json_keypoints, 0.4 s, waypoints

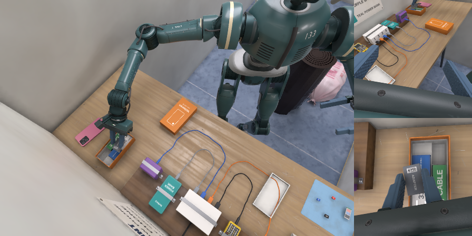R 499 -624 95, 54 -15 -83, -28 -96 -1, 29. L 398 126 287, 15 -92 -37, -94 -2 -34, 110. Base. Camera 740 -307 891, -43 -9 -90, -12 99 -4
{"right": {"points": [433.8, -606.7, 194.3, 505.7, -600.8, 95.4, 492.1, -647.5, 94.7]}, "left": {"points": [379.5, 235.6, 331.0, 336.8, 124.1, 264.9, 459.1, 127.0, 308.8]}, "base": [0.0, 0.0, 0.000]}

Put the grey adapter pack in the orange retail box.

{"right": {"points": [451.8, -654.3, 188.9, 522.4, -664.7, 89.9, 502.0, -704.0, 89.4]}, "left": {"points": [379.5, 235.7, 331.0, 336.8, 124.2, 264.9, 459.1, 127.1, 308.8]}}
